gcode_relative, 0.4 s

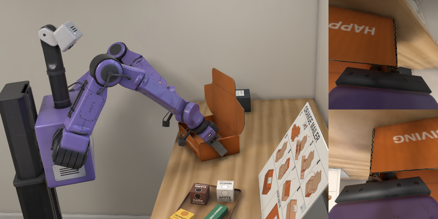R 595 -160 28, 56 1 -83, -12 99 -7, 16. L 569 71 26, 55 11 -83, -13 99 4, 14. Base. Camera 205 -1480 742, 14 92 -36, 98 -18 -10

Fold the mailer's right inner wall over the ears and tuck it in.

T1 G91 G1 X-0.4 Y-0.1 Z-8.3 A0.3 B-0.2 C-0.1 S11.1
T2 G91 G1 X0.0 Y0.0 Z0.0 A0.0 B0.0 C0.0 S4.4
